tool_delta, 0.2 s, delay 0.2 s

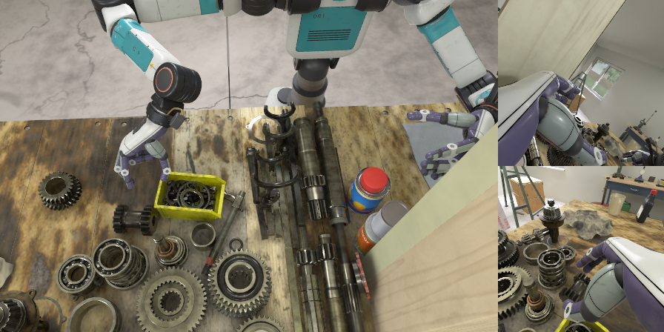R -222 724 369, 10 85 -52, -98 0 -19, 57, tips 15 12 122, 24 83 123, 7 84 123, -8 31 79, -18 32 71. L 306 553 364, -99 10 5, 7 25 96, 93, tips 15 10 122, 21 -103 119, 4 -105 123, -13 -106 119, -28 -102 98. Camera 937, 0 88 48, 100 0 0

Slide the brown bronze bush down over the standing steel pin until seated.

R501501502500500500501t500499500i500500500m500500500r500500500l500500500 L500499500
